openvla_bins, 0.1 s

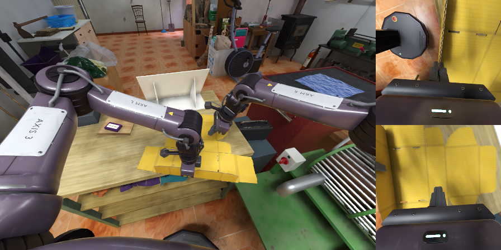R 110 37 641, -33 57 75, 12 -76 64, 0. L 5 199 568, 1 69 72, 12 -72 69, 3. Base. Head 9 46. Camera 604, -1 -69 -72

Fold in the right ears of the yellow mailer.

126 128 126 128 129 127 0 126 129 127 128 129 127 0 121 136 137 128 128
